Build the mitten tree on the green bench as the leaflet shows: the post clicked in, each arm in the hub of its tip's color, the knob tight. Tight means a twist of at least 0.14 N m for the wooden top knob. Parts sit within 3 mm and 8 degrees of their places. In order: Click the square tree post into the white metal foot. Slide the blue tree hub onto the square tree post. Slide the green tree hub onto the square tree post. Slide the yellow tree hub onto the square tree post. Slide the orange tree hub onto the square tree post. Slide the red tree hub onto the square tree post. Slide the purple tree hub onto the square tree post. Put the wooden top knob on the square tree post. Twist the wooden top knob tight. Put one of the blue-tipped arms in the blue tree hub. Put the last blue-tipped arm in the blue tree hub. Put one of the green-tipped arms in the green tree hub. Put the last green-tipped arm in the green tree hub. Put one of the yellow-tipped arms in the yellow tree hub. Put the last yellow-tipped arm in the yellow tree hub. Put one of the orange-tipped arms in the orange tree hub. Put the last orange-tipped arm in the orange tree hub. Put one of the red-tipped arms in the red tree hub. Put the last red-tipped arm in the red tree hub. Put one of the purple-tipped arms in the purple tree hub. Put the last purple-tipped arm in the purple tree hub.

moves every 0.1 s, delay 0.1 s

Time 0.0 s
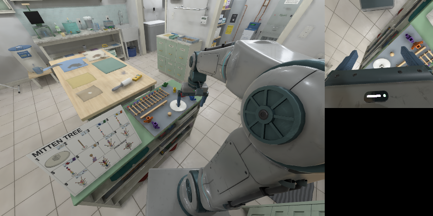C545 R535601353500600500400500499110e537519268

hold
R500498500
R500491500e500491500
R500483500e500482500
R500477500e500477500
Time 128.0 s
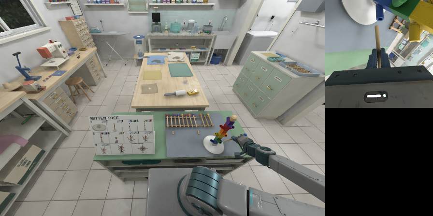C545 R621670344500563577446435554009e617576233

R496503499501501500500
hold
hold
hold
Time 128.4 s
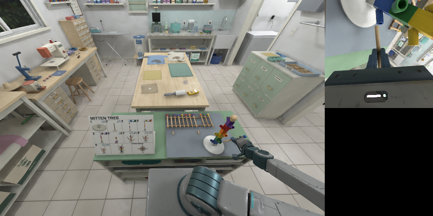C545 R620670343502562578447434553009e617580227

hold
hold
hold
R500501500
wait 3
R499499501
R497498502
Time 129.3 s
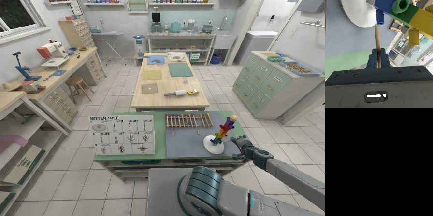C545 R619671343502562578447434553009e617580228

R496497503
R495497503501500501500
R496499502
R496502501
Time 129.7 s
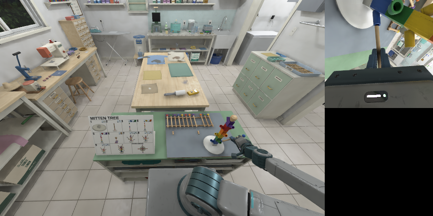C545 R618670344501561579448433553009e617580228

R496503501
R497503501
R496503500
R496503500
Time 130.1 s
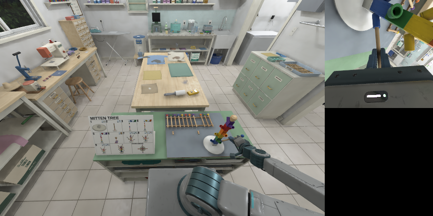C545 R617671344501561579448433553009e618581228

R496503500
R495503500
R495504501
R495504501
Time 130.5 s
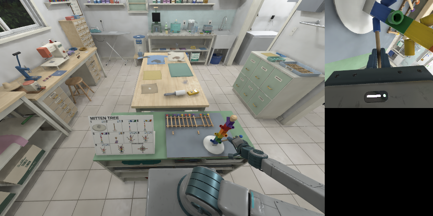C545 R615672344501561579448433553009e618582228

R495504500
R495504500
R495504500
R496503501
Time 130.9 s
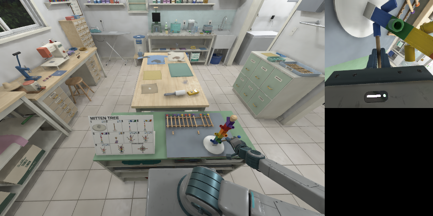C545 R612674344501561579448433553009e619584229

hold
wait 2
R500500500
hold
hold
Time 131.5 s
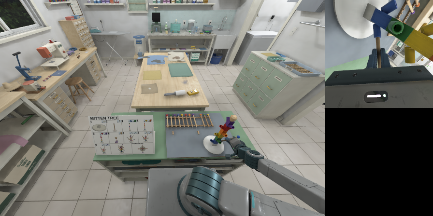C545 R612674345501561579448433553009e620585229

hold
R500500500500500500515
hold
hold
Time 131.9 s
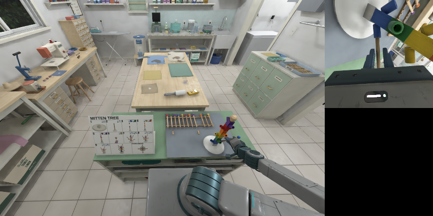C545 R612674345501561579448433553024e620584229

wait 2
R499496495
R499492488
R502487479497499499500
R507486473494497499500
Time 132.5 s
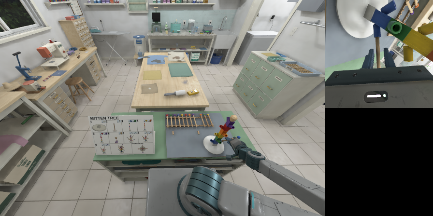C545 R612672341501562579448433553024e616579225

R520490468485493499500
R533494464476488499500
R539492469471484499500
R540487478469482499500
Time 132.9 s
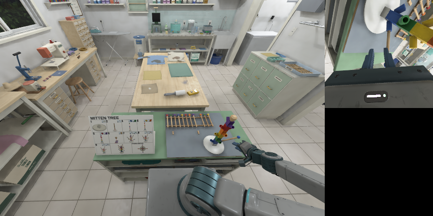C545 R620669329495576565441446560024e608560233

R530478494471484499500
R514469514476488499500
R495464530480491501500
R481463540483494502500
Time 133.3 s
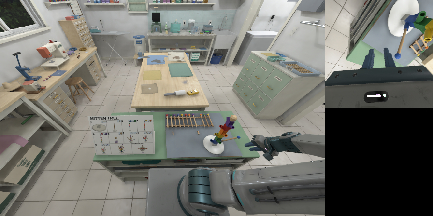C545 R631659327485596525426472561024e597540269

R472466545486496503500
R465470546488497503500
R460477544489496503500e489500534
R456484544489495503500e492504533
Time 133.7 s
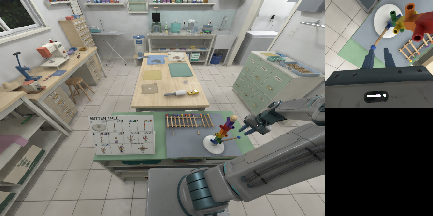C545 R619645346480598504423482561024e589537285

R453493543491493502500e493506535
R450500541493492501500e492508536
R448508538494490500500e492510536
R448515535495489499500e492513537
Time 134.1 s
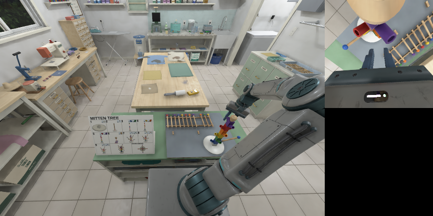C545 R601642361478597491418487556024e587539296

R449521533497488498500
R449526530498487498500
R450530528499486498500
R451532527499486498500
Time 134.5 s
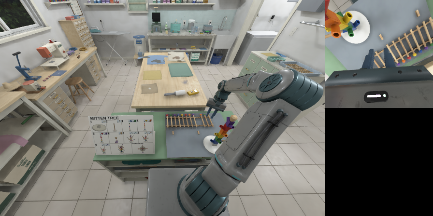C545 R576652377484597481408492539024e581548317

R451534525499486498500
R451536523499486497500
R452537522499485497500e479529538
R453538522500485497500
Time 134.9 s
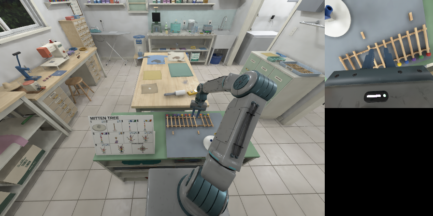C545 R555667387492597476402497519024e573559334

R458538519500486498500
R463535516499488498500
R473527511499491498500
R485518506500495499500
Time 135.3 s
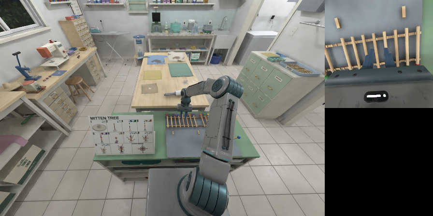C545 R538682394500596474400500500024e562572347

R494509502
hold
hold
hold
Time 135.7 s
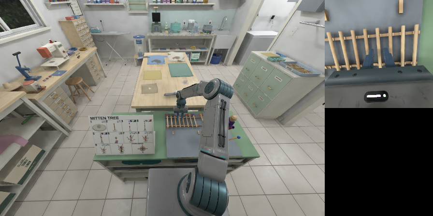C545 R536686395501597474400500497024e561573348

hold
R500506500
R499513500
R499518500
R499519500
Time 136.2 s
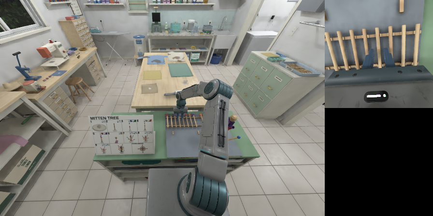C545 R535689395501597474400500497024e561575349

R500514499
R500509499500500500476
hold
hold
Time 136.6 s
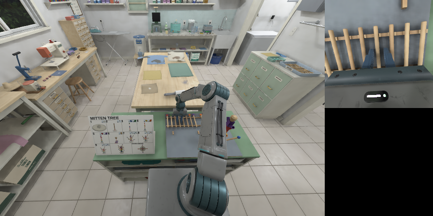C545 R535695395501597474400500497009e560579351

hold
R499499500
R499493500
R500486500e503491495
R501480500501499499500e503486493
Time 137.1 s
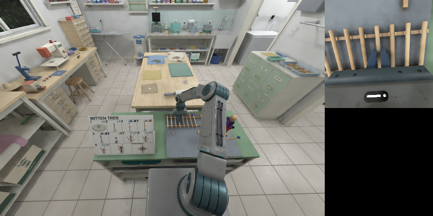C545 R535693395501597474400500497009e561577350

R505478499502497497500
R513479499507491491500
R522482497512484484500
R532484495514477477500
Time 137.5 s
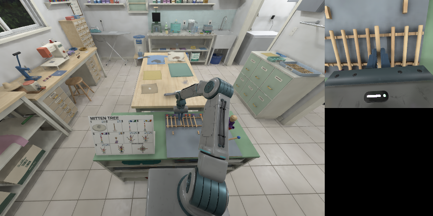C545 R538686395508597479401506491009e559570347

R539486494514473471500
R541487493511472468500e455476489
R540485492506471466500e458487493
R541481490499471465500
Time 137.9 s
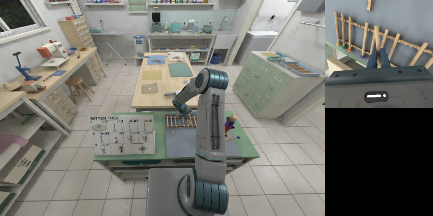C545 R553680392547588507420546462009e544556341

R540477488492473465500
R538472484483475469500
R535469482475477472500
R529467479469479478500
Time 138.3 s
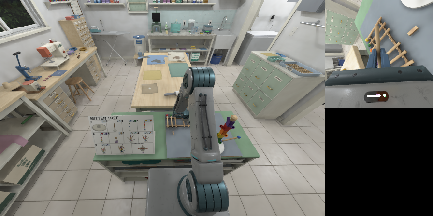C545 R572669386577558526476564427009e532552338

R522468478465481485500
R515472478464483492500
R511477477464485496500
R505483478466486501500
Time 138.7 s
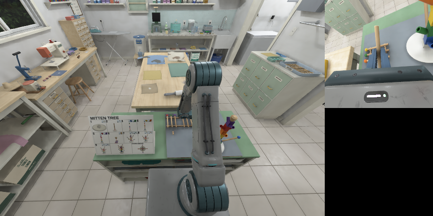C545 R580656377581555521510522403009e534542328

R500489479467488505500
R498494479469491509500
R496499479469493513500
R494504478469496516500
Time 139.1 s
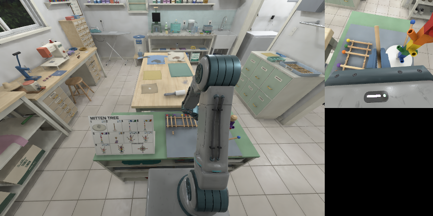C545 R580652369574566508525483405009e538537321

R493508478468499519500
R491513477466502522500e531512512
R489516475464505524500e536522522
R489518474463508525500
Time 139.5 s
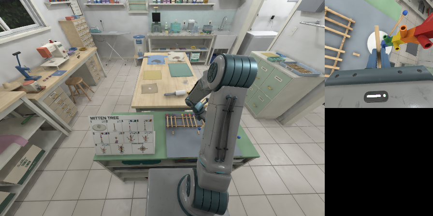C545 R577655360555580476537451421009e548538321

R489519475463510525500
R490520476463512523500
R491520478463512521500
R494519482467511518500
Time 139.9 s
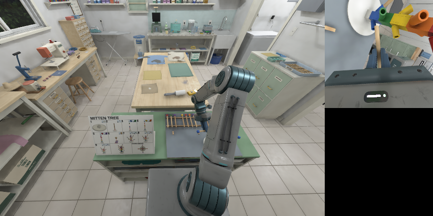C545 R573662349521568430550431448009e563554335

R498517486474509514500
R503512491484506508500
R504508495492503504500
R502504498497501501500
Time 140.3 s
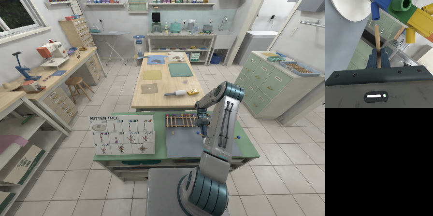C545 R572669343499538408560426469009e572576345

hold
hold
hold
R502500499
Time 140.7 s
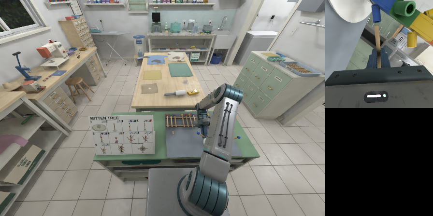C545 R572670343498536407560426470009e573578346

R504501497501498500500
R505502496502497499500
R504502498
R504503499
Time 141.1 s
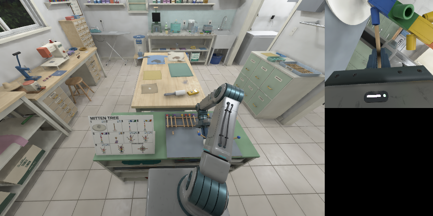C545 R574671342501537407560426471009e573577345

R504503500
R500500500
hold
hold
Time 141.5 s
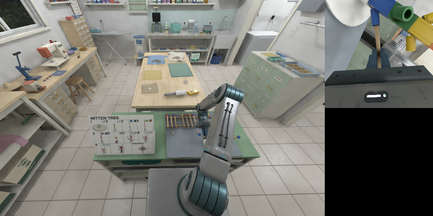C545 R574671342501537407560426471009e573578345

hold
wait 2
R497497500
R494495500
R495496500
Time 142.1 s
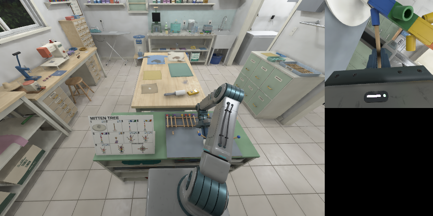C545 R574671342501537407560426471009e573577345

R498498500
hold
hold
hold
R502501500500500501500
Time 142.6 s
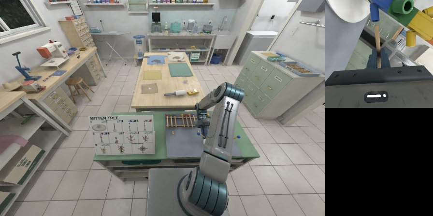C545 R572670342501537407560426471009e573576345

R504503500
R505504499501499501500
R505504499
R504503500
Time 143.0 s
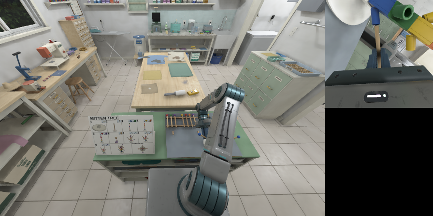C545 R574671341501538408562427471009e574577345

R504503500
R500500500500500500500
R500500500
hold
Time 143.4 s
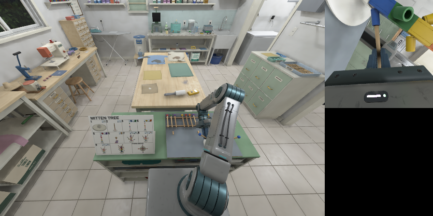C545 R574671342501538407562427471009e574577345

hold
hold
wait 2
R497498500
R495496500
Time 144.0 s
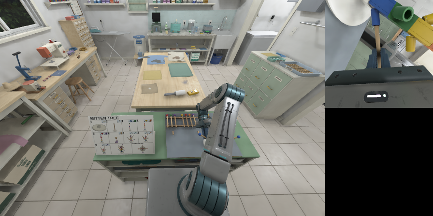C545 R574671342501538407562427471009e574577345

R495496500
R498498500
hold
hold
R501501500
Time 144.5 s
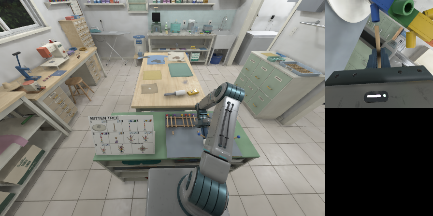C545 R573670342501538407562427471009e573576345

R503502500500500499500
R504503500
R504504499
R504504499
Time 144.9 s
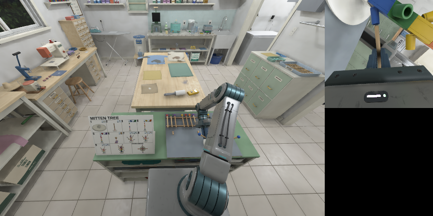C545 R574671342501538407561426471009e573577345

R504503500
R500500500
hold
hold
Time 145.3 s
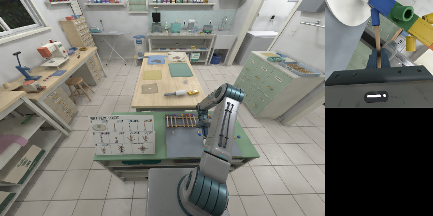C545 R574671341501538407561426471009e574577345

hold
hold
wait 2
R500498502499501501500
R500497504498502501500
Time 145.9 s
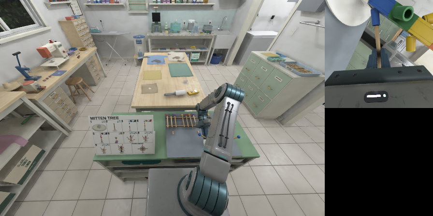C545 R574671342501537407561427471009e574577345

R501499504
R502501501
R503503500
R503503500
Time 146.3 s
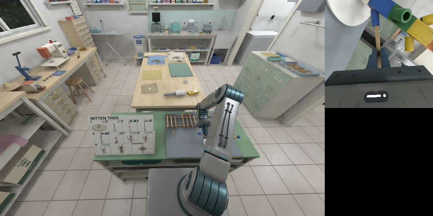C545 R575671343499536407561426471009e574579346

R504503500
R505503500
R505504500
R505504499
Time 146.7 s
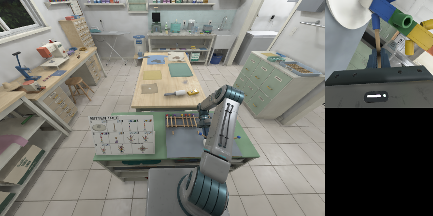C545 R576672343499536407561427471009e575580346

R505504499500501500500
R504503499
R504503500
R505504500
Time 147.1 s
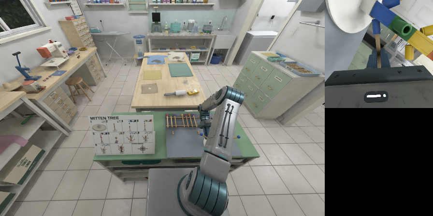C545 R578674343498536407561427470009e576581346

R505504500
R504503500
R502502500
hold
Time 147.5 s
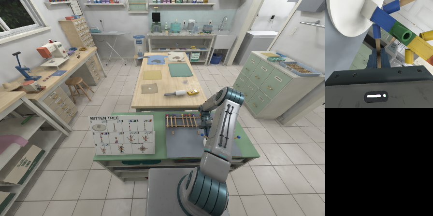C545 R580675343498536407561427470009e577583346

hold
R500500500
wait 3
R500500500500500500515
hold
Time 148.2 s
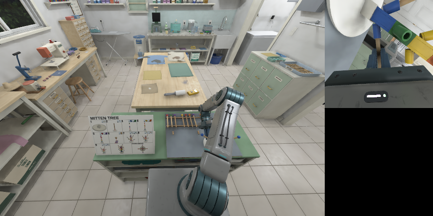C545 R580675343498536407561427470009e577583346

hold
hold
R501499503
R501497509
